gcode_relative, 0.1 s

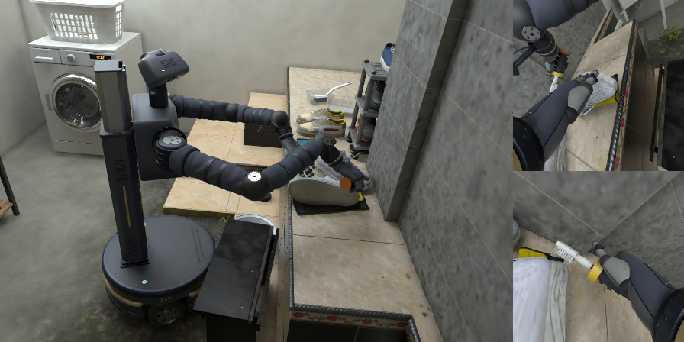R 693 -421 776, 8 -18 -98, 79 -58 17, 0, tips 66 96 78, 21 45 89, 5 40 84, -11 39 79, -29 45 71. L 540 -203 754, 4 -15 -99, -25 96 -16, 31, tips 55 -104 75, 27 -143 98, 6 -157 98, -17 -142 102, -40 -123 85. Base. Camera -10 -1408 1564, 27 81 -53, 96 -28 6

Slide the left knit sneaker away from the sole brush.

T2 G91 G1 X-0.1 Y0.2 Z-0.6 A0.0 B0.0 C0.0 S29.9
T2 M100 (index) 0.0 -1.4 -1.0
